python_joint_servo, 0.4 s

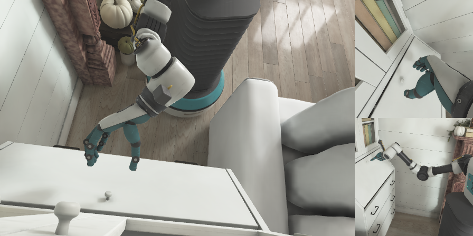R joints 60 29 82 158 86 -74, 695 -496 1026, 81 -26 -53, -32 -95 -3, 74, tips 15 2 124, 21 91 125, 4 91 126, -13 91 122, -27 89 109. Torso joints 230. Camera 797 -451 1535, -33 21 -92, 21 97 15
arm.servo_j([1.051, 0.511, 1.425, 2.757, 1.505, -1.296])
arm.gripper.move(0.074)
arm.move_thumb(0.015, 0.002, 0.124)
arm.move_index(0.021, 0.091, 0.125)
arm.move_middle(0.004, 0.091, 0.126)
arm.move_ring(-0.013, 0.091, 0.122)
arm.move_little(-0.027, 0.089, 0.109)
torso.move(0.230)

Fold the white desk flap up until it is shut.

arm.servo_j([1.025, 0.530, 1.517, 2.779, 1.574, -1.311])
arm.move_thumb(0.016, 0.002, 0.124)
arm.move_index(0.021, 0.091, 0.126)
arm.move_middle(0.004, 0.091, 0.125)
arm.move_little(-0.028, 0.093, 0.108)
